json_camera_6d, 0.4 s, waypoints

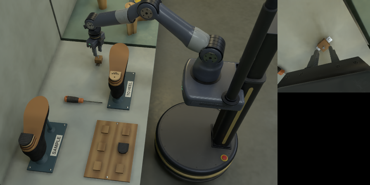R -238 -235 1663, -1 60 80, 52 -68 52, 35. Base. Camera 2067, 0 -60 -80
{"arm": {"position": [-0.238, -0.235, 1.663], "rotation": [-0.855, -0.418, 0.308, 0.519, -0.679, 0.520], "gripper": 0.035}, "base": [0.000, 0.000, 0.000]}

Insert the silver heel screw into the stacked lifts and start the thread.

{"arm": {"position": [-0.239, -0.234, 1.666], "rotation": [-0.853, -0.420, 0.311, 0.522, -0.681, 0.514], "gripper": 0.035}, "base": [0.000, 0.000, 0.000]}
